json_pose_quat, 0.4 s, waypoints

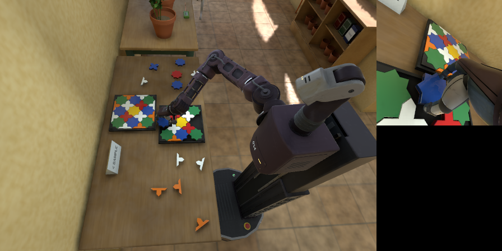R 451 -364 41, 0 0 -100, 89 -46 0, 38, tips 13 4 104, 13 72 105, 6 37 53, -8 36 47, -18 35 42. Base. Camera 455 254 979, -12 -52 -85, -99 14 6
{"arm": {"position": [0.451, -0.364, 0.041], "rotation": [0.002, 0.854, 0.521, 0.000], "gripper": 0.038, "thumb": [0.013, 0.004, 0.104], "index": [0.013, 0.072, 0.105], "middle": [0.006, 0.037, 0.053], "ring": [-0.008, 0.036, 0.047], "little": [-0.018, 0.035, 0.042]}, "base": [0.000, 0.000, 0.000]}

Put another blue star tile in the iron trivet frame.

{"arm": {"position": [0.449, -0.365, 0.041], "rotation": [0.002, 0.853, 0.522, 0.000], "gripper": 0.023, "thumb": [0.014, 0.021, 0.103], "index": [0.014, 0.057, 0.104], "middle": [0.006, 0.037, 0.054], "little": [-0.018, 0.034, 0.043]}}
